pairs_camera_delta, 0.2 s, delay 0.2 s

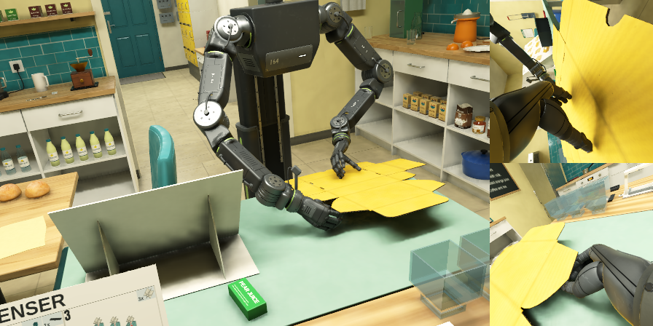R 257 140 1137, 77 19 62, 49 45 -75, 11, tips 12 27 104, 17 51 105, 3 51 105, -10 52 102, -23 53 92. L 365 31 1408, 50 76 -42, 82 -26 51, 79, tips 13 7 104, 17 -85 105, 4 -85 105, -10 -86 102, -23 -82 89. Base. Camera 636, -11 -92 -39

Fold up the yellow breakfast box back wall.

R: position x=+0 y=-1 z=+0 grip=+1 thumb thumb_x=+0 thumb_y=+0 thumb_z=+0 index index_x=+0 index_y=+0 index_z=+0 middle middle_x=+0 middle_y=+0 middle_z=+0 ring ring_x=+0 ring_y=+1 ring_z=+0 little little_x=+0 little_y=+0 little_z=+0 | L: position x=+1 y=+16 z=+7 rotation rx=+0.1 ry=-0.1 rz=+0.1 thumb thumb_x=+0 thumb_y=+0 thumb_z=+0 index index_x=+1 index_y=+0 index_z=+0 middle middle_x=+0 middle_y=+1 middle_z=+0 ring ring_x=+0 ring_y=+1 ring_z=+0 little little_x=-1 little_y=-2 little_z=-1 | base forward=+0 left=+0 turn_left=+0.0
